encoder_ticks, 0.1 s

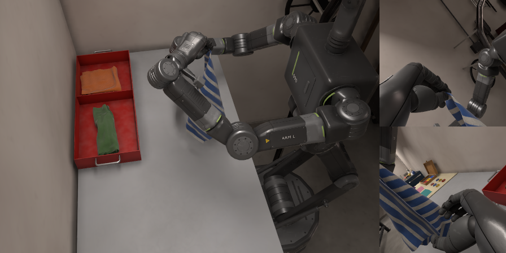R joints 29 37 -18 88 117 -78 4, 423 -144 209, -54 78 -31, 80 59 9, 39, tips 15 20 124, 21 75 125, 4 74 125, -13 75 122, -27 77 109. L joints 79 1 -33 60 131 -98 -53, 394 -70 468, -48 -55 -68, 46 51 -73, 0, tips 16 -51 123, 23 -56 127, 5 -40 120, -12 -47 121, -28 -49 109. Torso joints 371. Base. Camera 585 825 1234, -9 -61 -79, -99 15 0
2381,2470,1841,3048,3378,1164,2092,39,15,20,124,21,75,125,4,74,125,-13,75,122,-27,77,109,2942,2058,1671,2734,3542,932,1445,0,16,-51,123,23,-56,127,5,-40,120,-12,-47,121,-28,-49,109,371,0,0,2048

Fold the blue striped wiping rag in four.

2360,2466,1838,3082,3367,1187,2101,40,15,19,124,21,75,125,4,74,125,-13,75,122,-27,77,109,2943,2058,1671,2733,3542,931,1445,0,21,-86,101,19,-29,114,5,-38,120,-12,-47,121,-28,-50,109,371,0,0,2048
